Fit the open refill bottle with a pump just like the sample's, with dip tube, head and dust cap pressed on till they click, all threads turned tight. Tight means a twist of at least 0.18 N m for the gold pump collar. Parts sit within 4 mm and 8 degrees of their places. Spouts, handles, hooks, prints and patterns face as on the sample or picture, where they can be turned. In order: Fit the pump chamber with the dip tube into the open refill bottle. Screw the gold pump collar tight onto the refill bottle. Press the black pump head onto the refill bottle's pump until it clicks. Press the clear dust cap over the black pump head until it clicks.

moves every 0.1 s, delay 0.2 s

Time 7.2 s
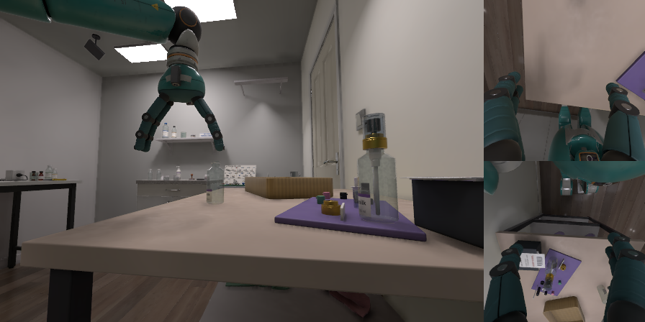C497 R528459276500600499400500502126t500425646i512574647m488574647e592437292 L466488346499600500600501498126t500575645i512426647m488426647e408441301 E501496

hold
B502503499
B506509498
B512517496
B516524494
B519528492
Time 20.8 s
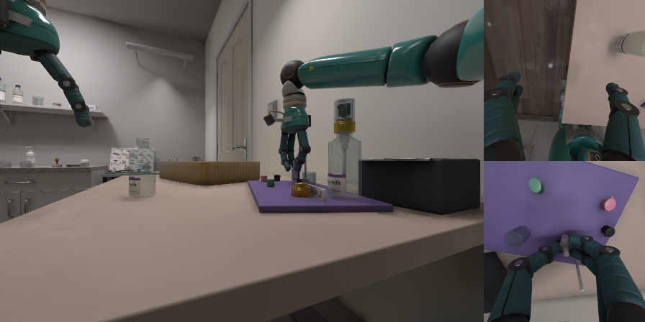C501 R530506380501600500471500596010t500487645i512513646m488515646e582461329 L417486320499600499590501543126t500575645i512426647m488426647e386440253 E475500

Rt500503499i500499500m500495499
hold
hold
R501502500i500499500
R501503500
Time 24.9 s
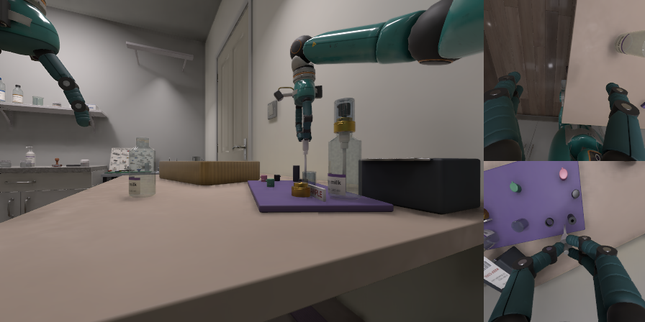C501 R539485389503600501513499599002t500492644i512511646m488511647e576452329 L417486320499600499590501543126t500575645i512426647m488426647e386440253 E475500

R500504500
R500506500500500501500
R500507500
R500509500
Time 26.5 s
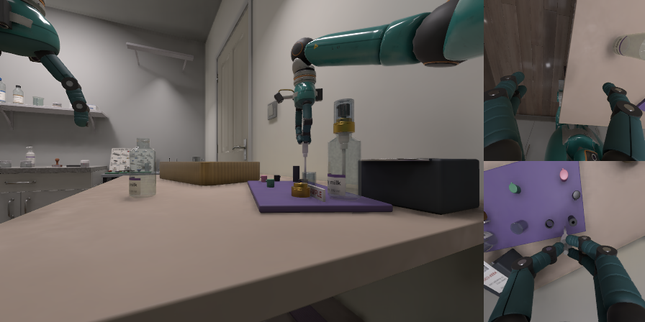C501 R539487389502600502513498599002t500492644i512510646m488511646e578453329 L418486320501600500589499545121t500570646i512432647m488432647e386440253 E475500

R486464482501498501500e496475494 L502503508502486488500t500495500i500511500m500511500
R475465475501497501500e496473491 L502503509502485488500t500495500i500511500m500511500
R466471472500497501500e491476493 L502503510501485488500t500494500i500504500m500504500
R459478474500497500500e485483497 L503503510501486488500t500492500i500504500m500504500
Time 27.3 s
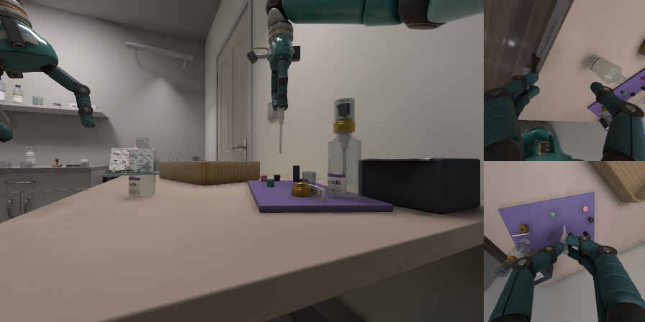C501 R516466372501600503507497600002t500492644i512510646m488511647e569439326 L420489328533594511558471576079t500549646i512453647m488453647e381446251 E475500

R448490484501497501500 L502504510498487486500t500487499i500509499m500509499
R448490484500497501500 L502504510498487486500t500497500i500499500m500499500
R448490484500498501500 L502504509497488486500
R449490484501498501500e458489492 L503504509496488486500
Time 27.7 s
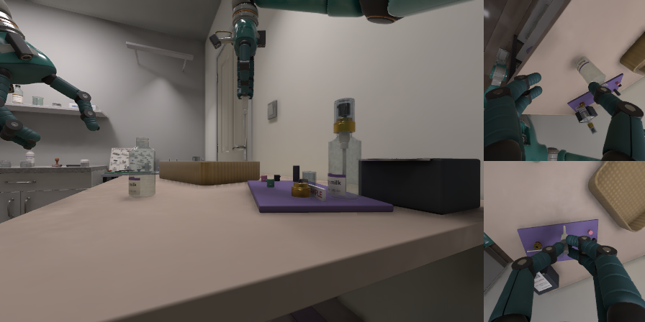C501 R497462366500600504503496600002t500492644i512510646m488511647e554435327 L422490332546587517537464585072t500546646i512457647m488457647e378451250 E475500

R449490484501497501500 L503504509496488486500
R449490483501497501500 L503504509496489485500
R449492484501497501500 L503505509495490485500
R451494485501498501500 L504505509494490485500
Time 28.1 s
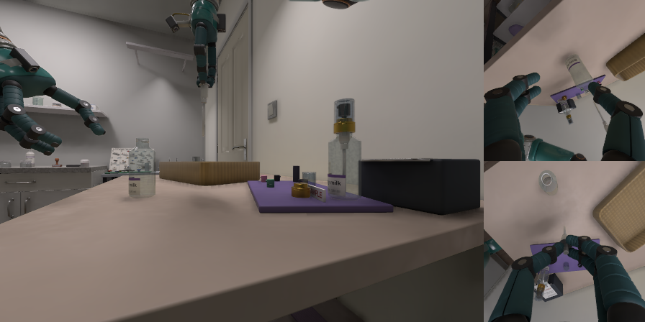C501 R472457358499600504499496600002t500492644i512510646m488511647e535431324 L424492337561576523510464593074t500546646i512455647m488455647e377456250 E475500

R454496486501498501500 L504505509494490485500
R463500488501498501500 L504506508494491485500
R473504491501499501500 L504506508493491485500
R485507496 L505506508493492485500
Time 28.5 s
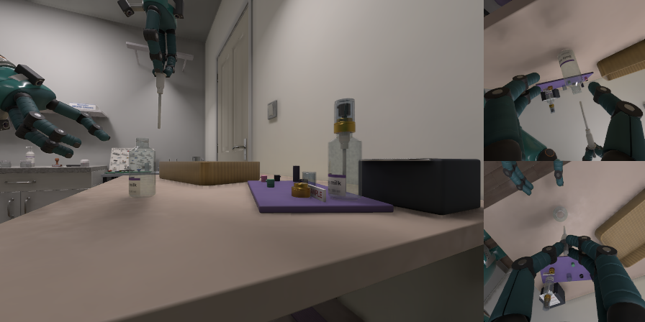C501 R451455351497600505496495600002t500492644i512510646m488511647e513430315 L425494341573563527489472595075t500547646i512455647m488455647e376462251 E475500

R494508499 L506506508493492485500
R499506501 L505506507493493485500
L505506506493494486500
R500501500 L504506504494496489500
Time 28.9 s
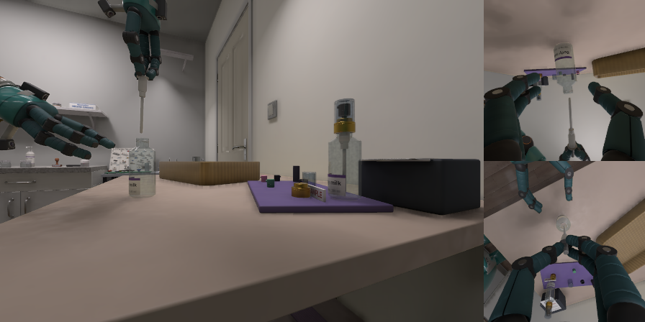C501 R445458349497600506495494600002t500492644i512510646m488511647e506432312 L428496344582548531472487595075t500547646i512455647m488455647e375468251 E475500

L504505503496497492500
R500500500 L505505503498498495500
L506505503
L504504502
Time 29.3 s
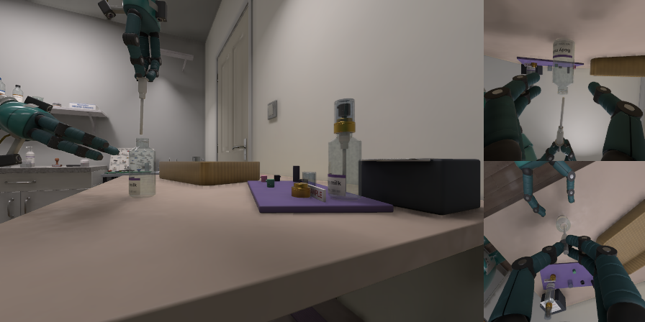C501 R445458350497600506495494600002t500492644i512510646m488511647e506432312 L430498346587538532465499594075t500547646i512455647m488455647e375474252 E475500

L502502501
hold
hold
hold
R501505501499500498500 L506502502t500496500i500505500m500505500e502496503
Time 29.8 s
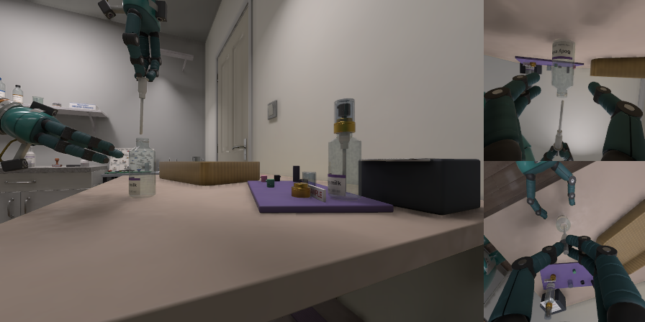C501 R445458349497600506495494600002t500492644i512510646m488511647e506432312 L431500347587537532465500594075t500547646i512455647m488455647e376475253 E475500

R501511501498500497500 L512504504e504496506
R499521501498500498500 L520508506499500501500e506501508
R498528502498500498500 L524511508t500496500i500503500m500503500
R498534503 L522510507t500492499i500506499m500506499
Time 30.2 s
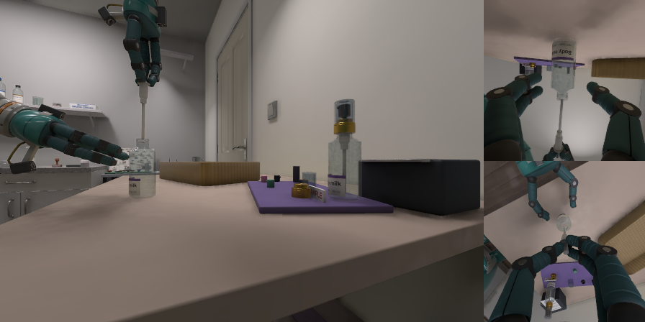C501 R446462350499600504495496600002t500492644i512510646m488511647e505433312 L435501348587537532465500594068t500544646i512459647m488459647e377475254 E475500

R498536502499500499500 L516507506t500498500i500502500m500502500
R499534501499500499500 L509504503t500492499i500506499m500506499
R499531500 L504502501t500502500i500499500m500499500
R499525500 Li500498500m500498500
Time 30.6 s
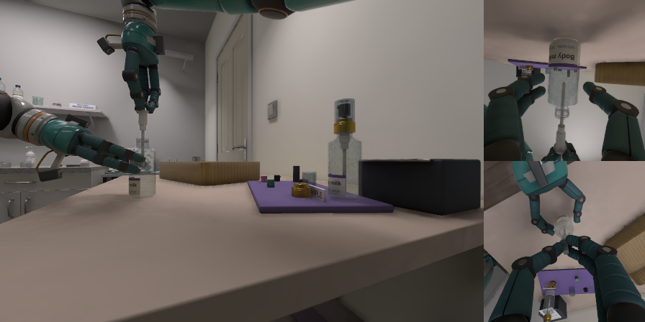C501 R445476350501600502495498600002t500492644i512510646m488511647e509439319 L443505350587538532465500594059t500538646i512462647m488462647e380476258 E475500

R500518500
R500511500
R500507500
R500504500
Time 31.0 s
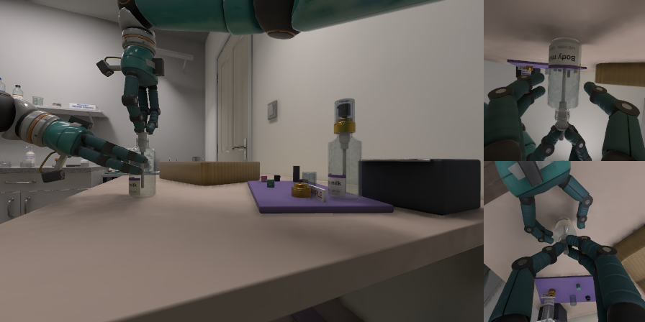C501 R445486350502600502495498600002t500492644i512510646m488511647e512444323 L444505351587538532465500594061t500540645i512462646m488462646e380477258 E475500

hold
hold
R500500500
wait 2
Rt500514493i500487494m500487494 L502501501t500492500i500508500m500508500
Rt500501498i500499498m500498498 L503503501t500488500i500512500m500512500
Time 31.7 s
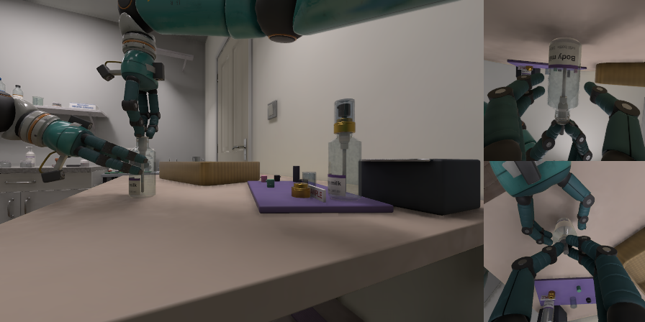C501 R445487350502600502495498600002t500492644i512510646m488511647e512445324 L444505351587538532465500594061t500540645i512461646m488461646e380477258 E475500

Rt500485501i500513500m500512500 Lt500488500i500512500m500512500
R500499500t500480502i500517500m500516500 Lt500496500i500503500m500503500
R500498500t500481502i500519501m500518501 Lt500490497i500506498m500505498
R500497500t500490501i500510501m500510501 Lt500480493i500514496m500513496
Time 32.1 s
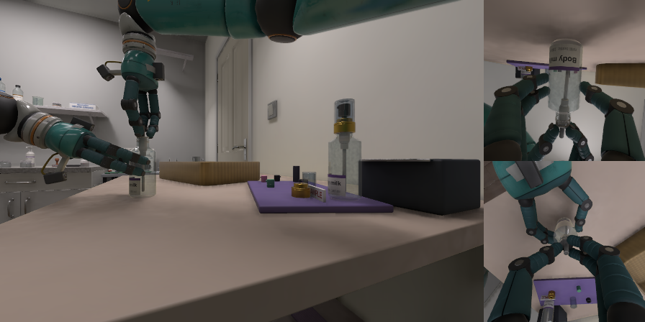C501 R445487350502600502495498600014t500485644i512515646m488516646e512445324 L444506351587538532465500594044t500532646i512470647m488471647e380477259 E475500

R500494500i500503500m500503500 Lt500473490i500520494m500519494
R502490499t500499500 Lt500475491
R511484498 Lt500474491i500522494m500521495
R523481496
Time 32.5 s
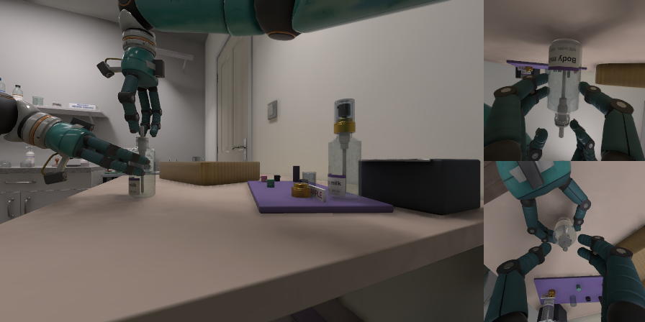C501 R445485350502600502495498600040t500471646i512528647m488528647e512445323 L444506351587538532465500594042t500529645i512470646m488471646e380477259 E475500

R537489493500499500500e544489512
R549501491e558494516
R554509491e562501515
R553512490e560503510
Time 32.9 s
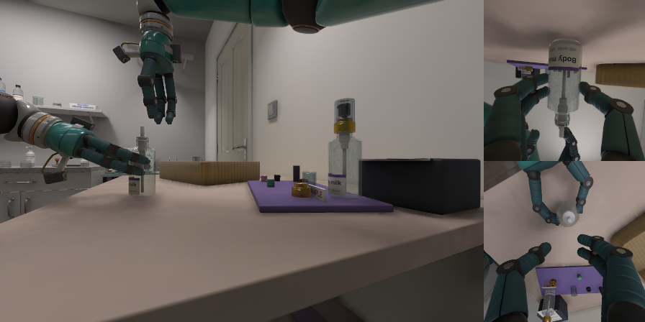C501 R457480348502600502494498600040t500471646i512528646m488528647e523440326 L444505351587538532465500594042t500529645i512470646m488471646e380477259 E475500

R552515490499499500500
R552515490
R553515490
R552515489
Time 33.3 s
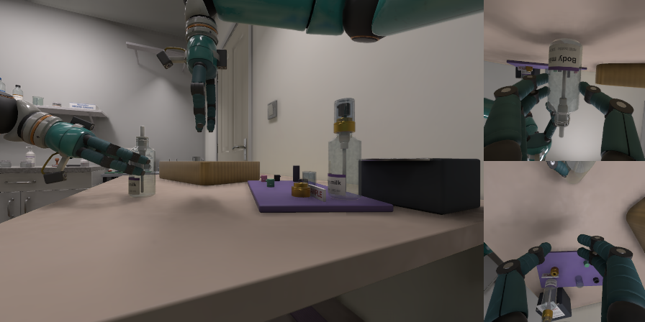C501 R480485344501600502494498600040t500471646i512528646m488528647e549441331 L444506351587538532465500594042t500529645i512470646m488471646e380477259 E475500

R551516490498499500500
R551517490e551509485
R548519491e547508482
R543521492e541508481
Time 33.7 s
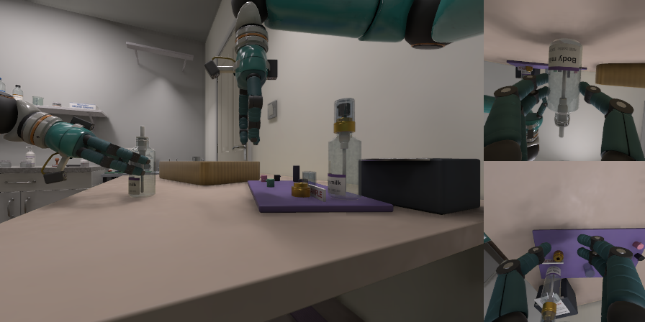C501 R500491340501600501493499600040t500471646i512528646m488528647e573446328 L444506351587538532465500594042t500529645i512470646m488471646e380477259 E475500

R532521494
R521519496
R510515498500499499500
R503511500
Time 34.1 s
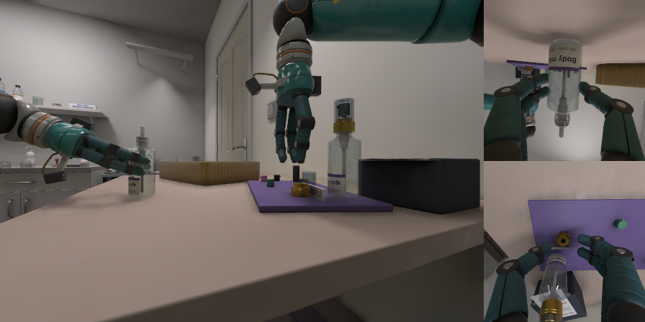C501 R519501336500600500493500600040t500471646i512528646m488528647e591449320 L444506351587538532465500594042t500529645i512470646m488471646e380477259 E475500

R500506501
R499503500
hold
hold
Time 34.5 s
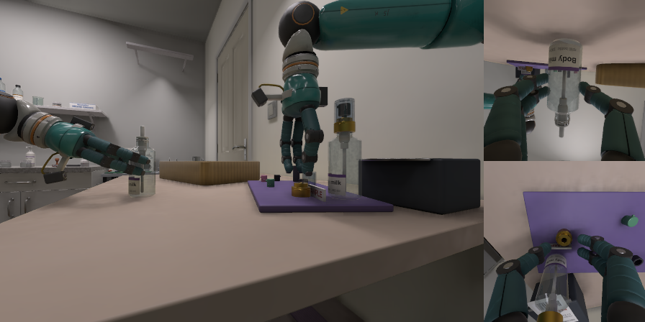C501 R521505336501600500492500600040t500471646i512528646m488528647e593451319 L444506351587538532465500594042t500529645i512470646m488471646e380477259 E475500

hold
R500504500499497500500
R500508499499495501500
R500514499500495501500
R500517499500497500500
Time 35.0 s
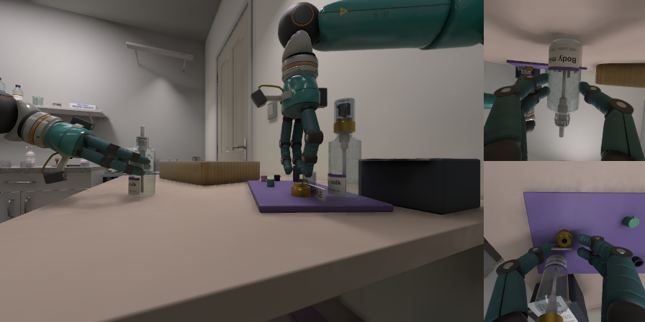C501 R521505336501600500490500600040t500471646i512528646m488528647e593451320 L444506351587538532465500594042t500529645i512470646m488471646e380477259 E475500

R500516500
R500510500
R500505500
R500502500
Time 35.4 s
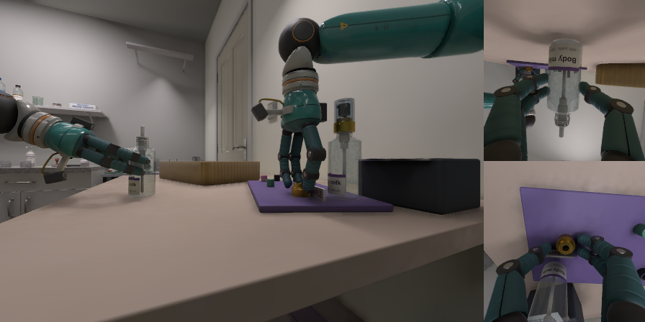C501 R521511336501600499485501599040t500471646i512528646m488528647e593453320 L444506351587538532465500594042t500529645i512470646m488471646e380477259 E475500

R500501500
hold
hold
Rt500504500i500496500m500496500
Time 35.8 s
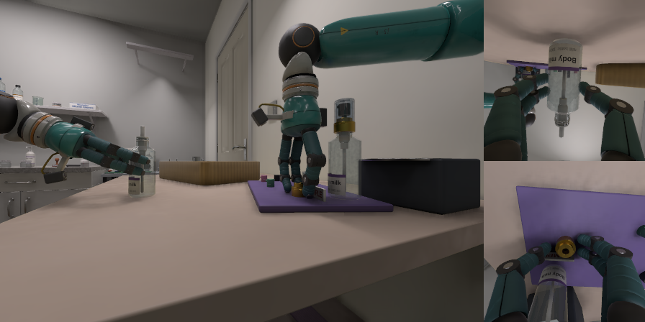C501 R521513336501600499485501599040t500471646i512528646m488528647e594453320 L444506351587538532465500594042t500529645i512470646m488471646e380477259 E475500

Rt500505500i500495500m500495500
Rt500505500m500495500
Rt500505500i500496500m500495500
Rt500505500i500496500m500495500
Rt500505500i500496500m500495500
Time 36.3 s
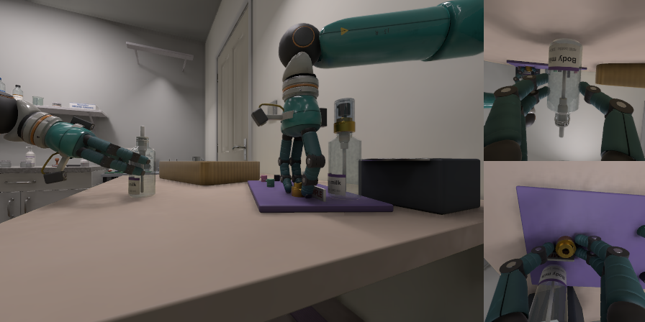C501 R521513336501600499485501599030t500476645i512523646m488523647e594453320 L444506351587538532465500594042t500529645i512470646m488471646e380477259 E475500

Rt500500499i500496500m500499500
Rt500499500i500495500
Rt500507498i500497499m500495498
R500497500t500518494i500491497m500487496
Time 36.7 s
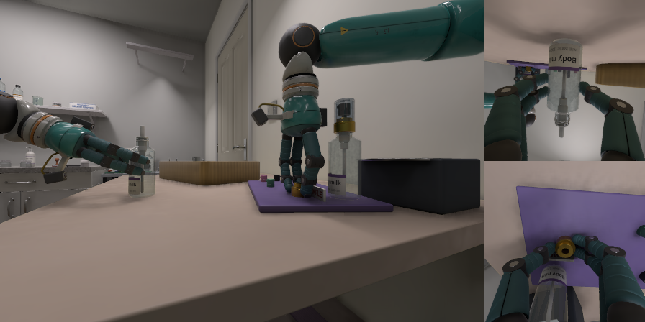C501 R521513336501600499485501599025t500478646i512520647m488521647e594453320 L444506351587538532465500594042t500529645i512470646m488471646e380477259 E475500

R499492501500499500500t500522492i500488496m500485495
R493486502500496500500t500519492i500487495m500484495
R486482503500494500500
R476479505500492500500e477492512
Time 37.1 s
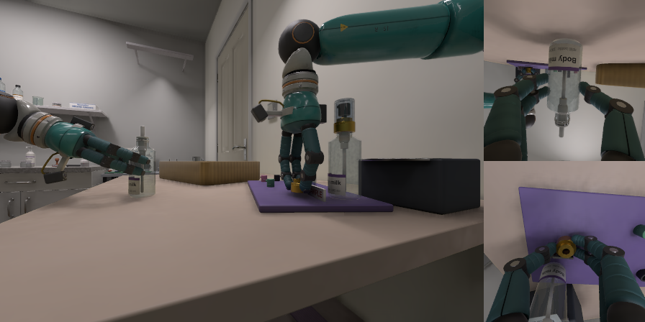C501 R520511336501600499484501599021t500481645i512519646m488520647e593453320 L444506351587538532465500594042t500529645i512470646m488471646e380477259 E475500

R467477507500491500500e468489515
R459476508500489500500
R454477509500488500500
R453478510500488500500
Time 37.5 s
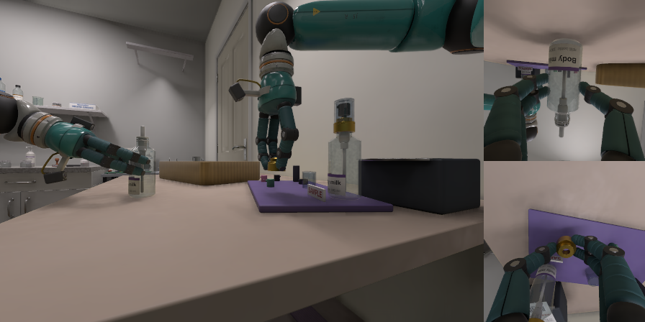C501 R508502338501600499472501596021t500481645i512519646m488520647e584450325 L444506351587538532465500594042t500529645i512470646m488471646e380477259 E475500

R452478510500488500500
R452479509501487500500
R451480509501487501500t500519492i500486495m500482494e450491503
R451480510501488501500t500518493i500487495m500483494e449490499 Lm500521494
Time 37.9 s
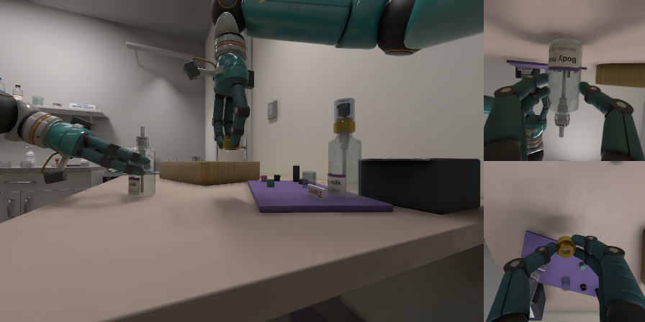C501 R488492342501600499455501589021t500481645i512519646m488520647e563446331 L444506351587538532465500594042t500529645i512470646m488471646e380477259 E475500

R452479511501488500500t500519492i500486495e447491495
R452480510500487500500t500521491i500484494m500481493e445493491
R451482510500487500500t500524489i500482493m500479492
R454486510501489501500t500525488i500481492m500478491
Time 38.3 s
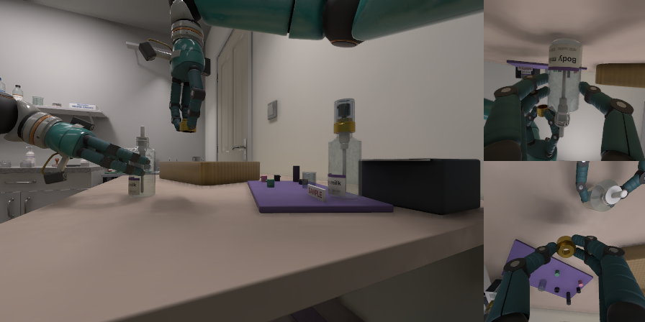C501 R467483347501600500439501579021t500481645i512518646m488520647e540443331 L444506351587538532465500594042t500529645i512470646m488471646e380477259 E475500

R458491509501490501500
R471501507
R484511504501498500500
R494514503t500523489i500482493m500479492
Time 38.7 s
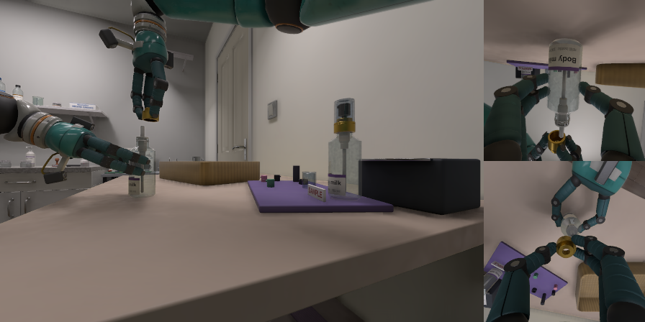C501 R448478350501600500426501568021t500481645i512518646m488520647e516442324 L444506351587538532465500594042t500529645i512470646m488471646e380477259 E475500

R498510502t500517493i500487495m500484494
R500506501
R500503500
hold
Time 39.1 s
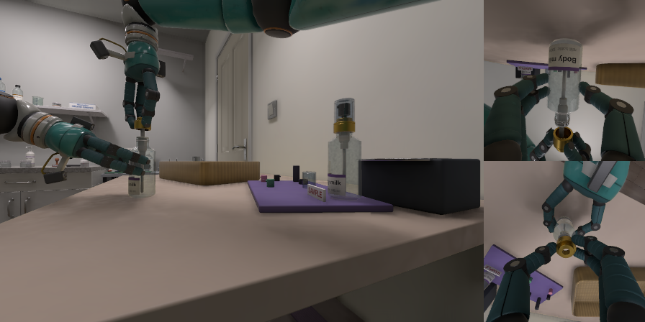C501 R445483351501600500426500567021t500481645i512518646m488520647e511444322 L444506351587538532465500594042t500529645i512470646m488471646e380477259 E475500

hold
R501501499502493500500
R501502497503486499500
R501504498502484499500
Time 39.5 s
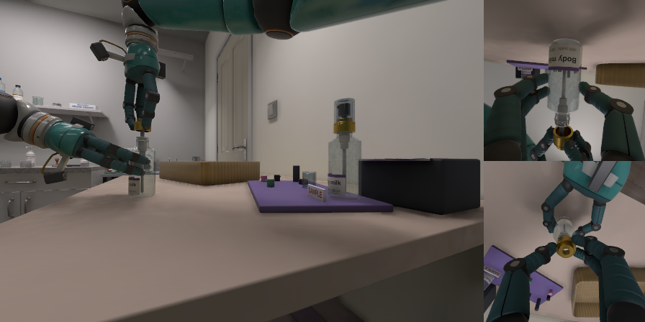C501 R445483351501600501425500567021t500481645i512518646m488520647e511444323 L444506351587538532465500594042t500529645i512470646m488471646e380477259 E475500

R500506499501485500500
R500507500500491500500
R500506500500496500500
R500506500
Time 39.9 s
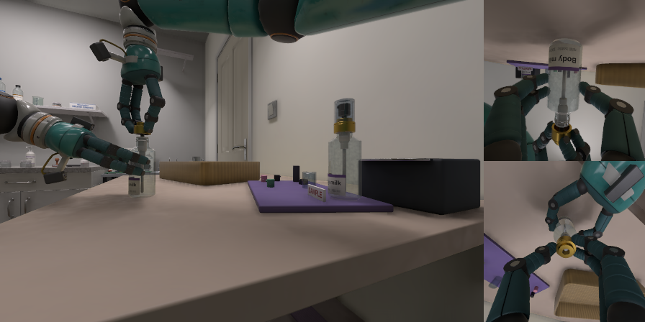C501 R445485350501600504413499548021t500481645i512518646m488520647e514445324 L444506351587538532465500594042t500529645i512470646m488471646e380477259 E475500

R500505501
R500503501
hold
hold
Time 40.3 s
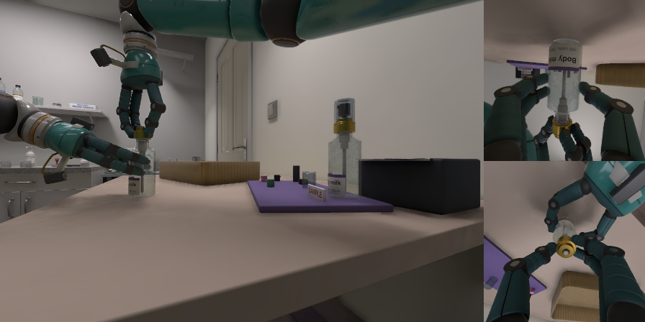C501 R445488350501600504412499547021t500481645i512518646m488520647e514446325 L444506351587538532465500594042t500529645i512470646m488471646e380477259 E475500

R500501500498500500500
R500503500497504500500
R499502500498522501500
R499501500499541501500
R499500500499550501500
